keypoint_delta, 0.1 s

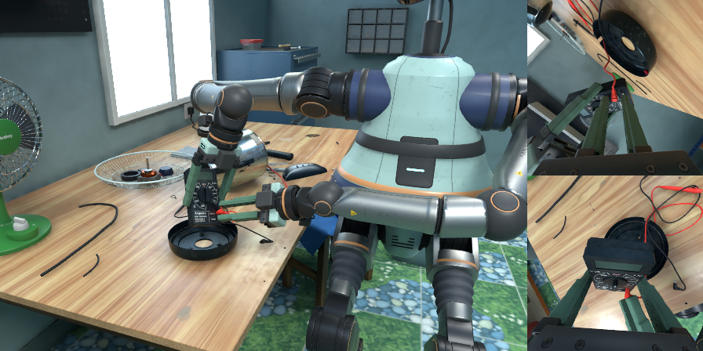R -130 349 797, -32 94 6, 80 24 55, 69. L -83 365 774, -88 29 39, -7 72 -69, 20. Camera 489, 0 34 94, 100 0 0

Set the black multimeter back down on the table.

R500500500512502508489496492 L496503504500500500500500500
